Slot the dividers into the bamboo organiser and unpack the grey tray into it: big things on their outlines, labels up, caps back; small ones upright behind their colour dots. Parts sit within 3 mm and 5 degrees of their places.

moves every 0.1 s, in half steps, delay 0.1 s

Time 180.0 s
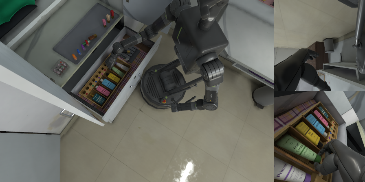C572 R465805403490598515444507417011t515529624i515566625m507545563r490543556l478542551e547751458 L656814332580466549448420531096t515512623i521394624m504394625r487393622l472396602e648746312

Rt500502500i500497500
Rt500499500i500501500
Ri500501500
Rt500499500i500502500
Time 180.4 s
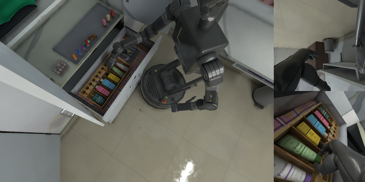C572 R466805403490598515445507417014t515527624i515567625m507545563r490543556l478542551e547751458 L656814332580466549448420531096t515512623i521394624m504394625r487393622l472396602e648746312

Rt500499500
hold
Rt500498500m500499504r500499504l501498502
R498496500m500498507l500499503
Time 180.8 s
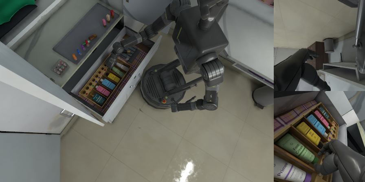C572 R466805403490598515445507417015t515526624i515569626m507544564r490542556l478542551e547751458 L656814332580466549448420531096t515512623i521394624m504394625r487393622l472396602e648746312

R498474502m500498507r500498507l501498506
R494450503500502500500m500500505r500499504l500499503
R480426516498508500500m500501504
R463414528494514499500m500501503r500500502l500500502
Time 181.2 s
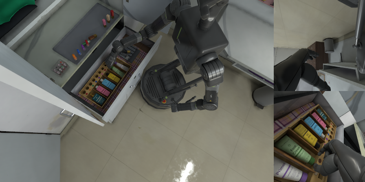C572 R465798403490598515444507417016t515525624i515569626m507543571r490541562l478540556e546750459 L656814332580466549448420531096t515512623i521394624m504394625r487393622l472396602e648746312

R454408536494518497500
R452408535494520497500m500500502r500500502
R454408536494518497500r500500502l500500501
R454408538492518497500
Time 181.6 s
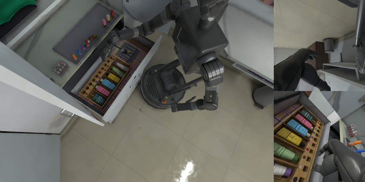C572 R455776411494599511433504426016t515525624i515569626m507543574r490540565l478540558e537745462 L656814332580466549448420531096t515512623i521394624m504394625r487393622l472396602e648746312

R452406537494518497500l501500501
R454410536494518497500
R452412537492520497500
R447416543492522497500l500499501
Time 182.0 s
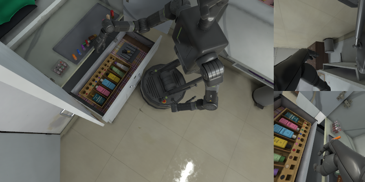C572 R446759418496600507425502434016t515525624i515569626m507543574r490541566l479540559e530740462 L656814332580466549448420531096t515512623i521394624m504394625r487393622l472396602e648746312

R441424546492524497500
R441436546492524497500
R450452541494520497500
R463468530496514500500
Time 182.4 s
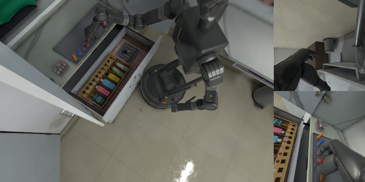C572 R433743428500600501414500449016t515525624i515569626m507543574r490540566l479539560e518729462 L656814332580466549448420531096t515512623i521394624m504394625r487393622l472396602e648746312

R478484516498508500500
hold
hold
hold
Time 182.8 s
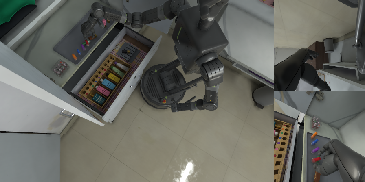C572 R430741430500600500412500452016t515525624i515569626m507543574r490540566l479539560e517727462 L656814332580466549448420531096t515512623i521394624m504394625r487393622l472396602e648746312

hold
hold
hold
R502500498
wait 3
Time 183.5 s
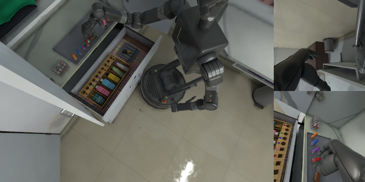C572 R430741430500600500412500452016t515525624i515569626m507543574r490540566l479539560e517727462 L656814332580466549448420531096t515512623i521394624m504394625r487393622l472396602e648746312

B502502498
B507508492
B514517483
B521526474
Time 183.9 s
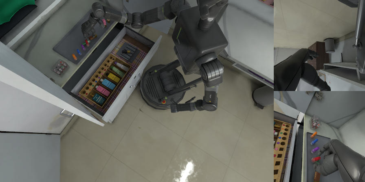C572 R430741431500600500411500455016t515525624i515569626m507543574r490540566l479539560e517727460 L653814327582466547449420532096t515512623i521394624m504394625r487393622l472396602e644746307

B527534467
B533539461
B537543456
B540547452
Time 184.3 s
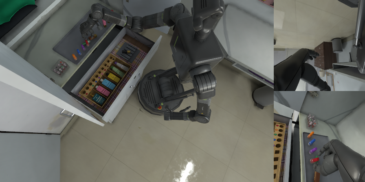C572 R427741430500600500407500464016t515525624i515569626m507543574r490540566l479539560e517727452 L638814305586466539452420537096t515512623i521394624m504394625r487393622l472396602e631746290

R498500502 B542549450
B543549449
B542548451
B539545454
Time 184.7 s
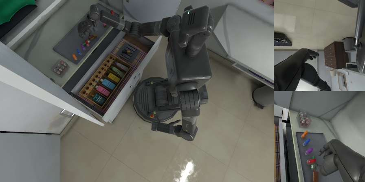C572 R423741431500600500402500478016t515525624i515569626m507543574r490540566l479539560e515727440 L612814275591466525458420544096t515512623i521394624m504394625r487393622l472396602e603746262

B535540459
B530535464
B523528472
B516520479
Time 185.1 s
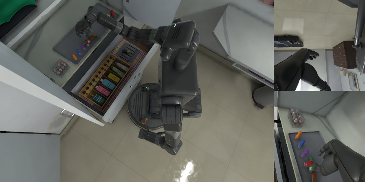C572 R418741432500600500400500491016t515525624i515569626m507543574r490540566l479539560e511727428 L586814253593466513464420549096t515512623i521394624m504394625r487393622l472396602e572746238

B509511488
hold
hold
hold
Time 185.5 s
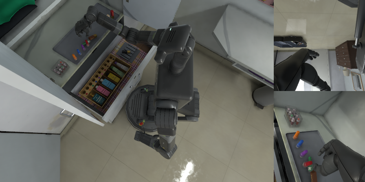C572 R418741434500600500400500493016t515525624i515569626m507543574r490540566l479539560e510727427 L582814251593466511465420550096t515512623i521394624m504394625r487393622l472396602e567746236

hold
hold
hold
hold
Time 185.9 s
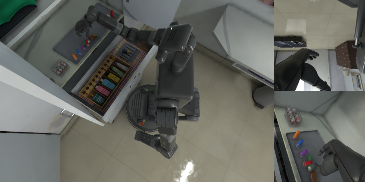C572 R418741433500600500400500493016t515525624i515569626m507543574r490540566l479539560e510727427 L583814250593466511465420549096t515512623i521394624m504394625r487393622l472396602e567746236

hold
R502518502
R502536502500502500500
R502542502
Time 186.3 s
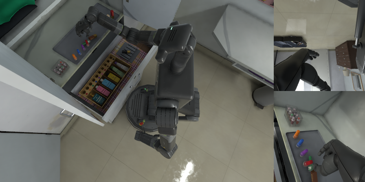C572 R418745434500600500400500494016t515525624i515569626m507543574r490540566l479539560e511728426 L583814250593466511465420550096t515512623i521394624m504394625r487393622l472396602e567746236

R502534502
R502520502
hold
hold
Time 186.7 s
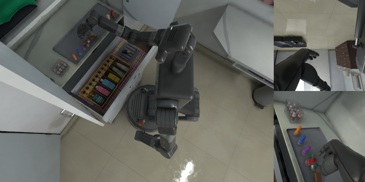C572 R419749434500600500400500494016t515525624i515569626m507543574r490540566l479539560e513730426 L582814250593466511465420550096t515512623i521394624m504394625r487393622l472396602e567746236

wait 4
R500498502
hold
hold
hold
R498514496500502500500t500504501i500494500
R498530496
